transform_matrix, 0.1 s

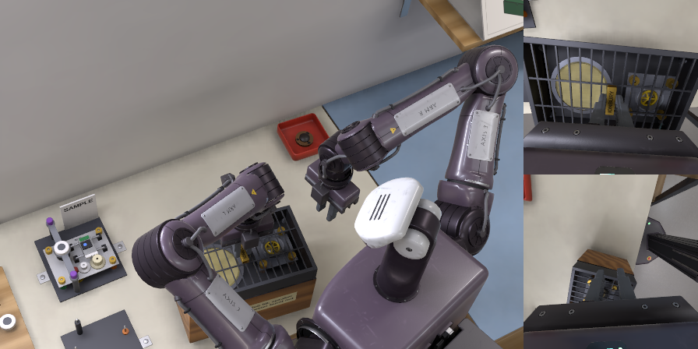R 320 -151 263, 0 0 -100, -100 5 0, 21. L 396 18 194, 0 0 -100, -41 -91 0, 14. Base. Camera -234 713 1802, 38 -44 -82, -69 -72 7
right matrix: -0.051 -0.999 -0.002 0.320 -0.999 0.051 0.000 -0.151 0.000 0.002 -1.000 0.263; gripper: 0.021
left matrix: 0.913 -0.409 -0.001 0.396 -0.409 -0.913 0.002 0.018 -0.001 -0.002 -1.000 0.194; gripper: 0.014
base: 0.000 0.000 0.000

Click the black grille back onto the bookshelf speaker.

right matrix: -0.048 -0.999 -0.001 0.321 -0.999 0.048 -0.001 -0.151 0.001 0.001 -1.000 0.263
left matrix: 0.913 -0.408 -0.002 0.396 -0.408 -0.913 0.002 0.018 -0.003 -0.001 -1.000 0.195; gripper: 0.038
